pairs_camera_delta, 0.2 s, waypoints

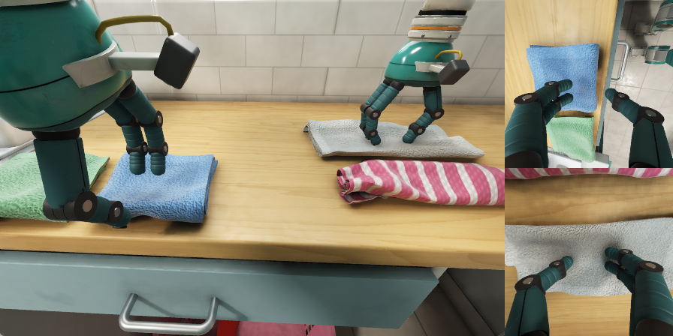R 252 -60 389, -2 84 55, -100 -3 1, 46, tips 0 -32 146, 12 31 146, -12 31 147. L -118 17 212, -1 71 70, -4 70 -71, 47, tips 0 33 145, 12 -32 147, -12 -31 147. Base. Head 0 33. Camera 1063, 0 -84 -54

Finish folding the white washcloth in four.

R: position x=+0 y=+1 z=+1 grip=-10 thumb thumb_x=+0 thumb_y=+6 thumb_z=+0 index index_x=+0 index_y=-4 index_z=+0 middle middle_x=+0 middle_y=-4 middle_z=+0 | L: position x=+0 y=-17 z=-10 rotation rx=-2.0 ry=+0.0 rz=-0.1 grip=+1 thumb thumb_x=+0 thumb_y=+0 thumb_z=+1 index index_x=+0 index_y=-1 index_z=+0 middle middle_x=+0 middle_y=+0 middle_z=+0 | base forward=+0 left=+0 turn_left=+0.0
